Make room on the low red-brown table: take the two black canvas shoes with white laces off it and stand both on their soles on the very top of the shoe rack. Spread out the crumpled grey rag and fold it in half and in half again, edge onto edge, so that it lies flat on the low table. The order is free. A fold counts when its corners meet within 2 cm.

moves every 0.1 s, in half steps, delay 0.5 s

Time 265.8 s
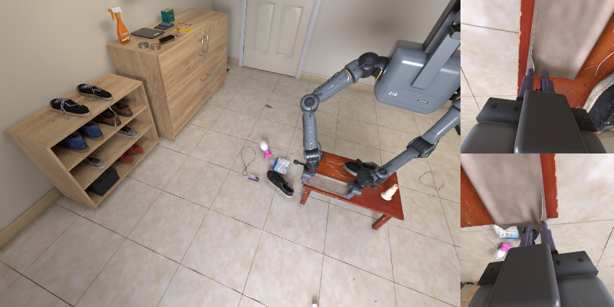C546 R633787470507599516461517410018e619670514 L700787441507599516539483591018e774704467

R493496515503530481500 L542478481489488504500
R490494512503530481500 L541478480489486504500
R488494514504530483500 L541478480489486504500
R490494512503530484500 L542478478489486504500
R493494512501530483500 L542478478489486504500
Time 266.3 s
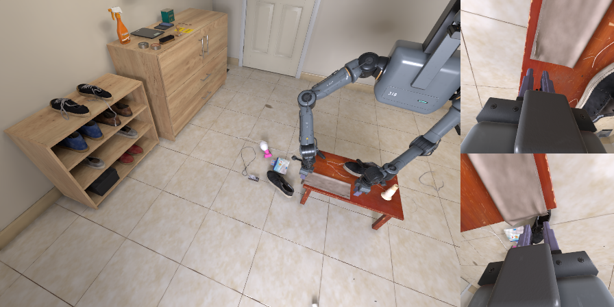C546 R631781472521597516447525419040e616667518 L707777437503599510532490594018e783706472

R494496513503530481500 L542478478489486504500
R493498512503530481500e498500509 L542480481490486505500
R494498510503530481500 L541480480490488505500
R497500510504530483500 L541482480490486505500
R499502510504530483500 L542482478490486505500
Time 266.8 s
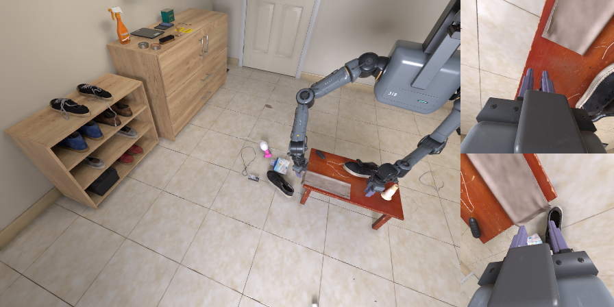C546 R629779475541591509431537438046e615667523 L718771431498600499519501598018e798707474

R502504510501530483500 L542482478492486504500
R504508508501530483500 L542484478493484505500
R505510510504530483500 L541486480495484506500
R508512506504530483500 L541486480493484505500
R510514503501530483500 L542488478493484505500
